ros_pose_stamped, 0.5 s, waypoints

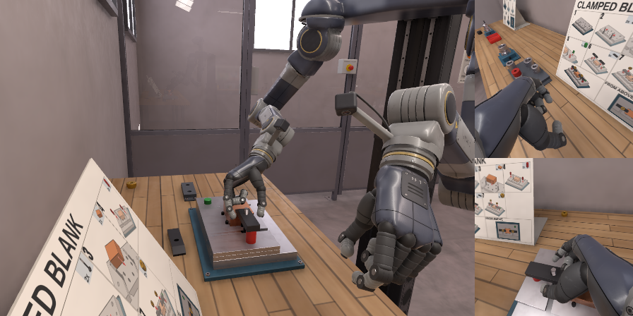R 454 -81 917, 30 58 -76, 89 -45 0, 29, tips 15 16 125, 15 77 126, 7 43 74, -10 40 66, -22 39 59. L 560 223 986, 30 -30 -91, -70 -71 0, 22, tips 17 -21 106, 17 -72 108, 6 -44 74, -10 -41 66, -21 -39 59. Base. Camera 871 383 1212, -62 -74 -27, -77 63 3
right_pose: {position: {x: 0.4544, y: -0.0813, z: 0.9168}, orientation: {x: -0.797, y: -0.494, z: -0.298, w: 0.182}}
right_gripper: {position: 0.0290}
right_thumb: {thumb_x: 0.0152, thumb_y: 0.0162, thumb_z: 0.1247}
right_index: {index_x: 0.0150, index_y: 0.0770, index_z: 0.1255}
right_middle: {middle_x: 0.0066, middle_y: 0.0433, middle_z: 0.0741}
right_ring: {ring_x: -0.0096, ring_y: 0.0402, ring_z: 0.0656}
right_little: {little_x: -0.0215, little_y: 0.0388, little_z: 0.0595}
left_pose: {position: {x: 0.5603, y: 0.2228, z: 0.9863}, orientation: {x: 0.903, y: -0.371, z: 0.201, w: 0.084}}
left_gripper: {position: 0.0215}
left_thumb: {thumb_x: 0.0169, thumb_y: -0.0214, thumb_z: 0.1063}
left_index: {index_x: 0.0166, index_y: -0.0721, index_z: 0.1078}
left_middle: {middle_x: 0.0062, middle_y: -0.0437, middle_z: 0.0738}
left_ring: {ring_x: -0.0096, ring_y: -0.0406, ring_z: 0.0662}
left_little: {little_x: -0.0211, little_y: -0.0390, little_z: 0.0594}
base: {forward: 0.0000, left: 0.0000, turn_left: 0.000}

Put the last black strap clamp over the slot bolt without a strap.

right_pose: {position: {x: 0.4937, y: -0.1361, z: 0.9642}, orientation: {x: -0.797, y: -0.514, z: -0.265, w: 0.173}}
right_gripper: {position: 0.0297}
right_thumb: {thumb_x: 0.0153, thumb_y: 0.0158, thumb_z: 0.1249}
right_index: {index_x: 0.0150, index_y: 0.0779, index_z: 0.1255}
right_middle: {middle_x: 0.0066, middle_y: 0.0433, middle_z: 0.0743}
right_ring: {ring_x: -0.0097, ring_y: 0.0403, ring_z: 0.0652}
right_little: {little_x: -0.0217, little_y: 0.0393, little_z: 0.0590}
left_pose: {position: {x: 0.5603, y: 0.2229, z: 0.9863}, orientation: {x: 0.903, y: -0.371, z: 0.201, w: 0.083}}
left_gripper: {position: 0.0220}
left_thumb: {thumb_x: 0.0169, thumb_y: -0.0213, thumb_z: 0.1063}
left_index: {index_x: 0.0164, index_y: -0.0723, index_z: 0.1076}
left_ring: {ring_x: -0.0097, ring_y: -0.0406, ring_z: 0.0664}
left_little: {little_x: -0.0211, little_y: -0.0395, little_z: 0.0586}
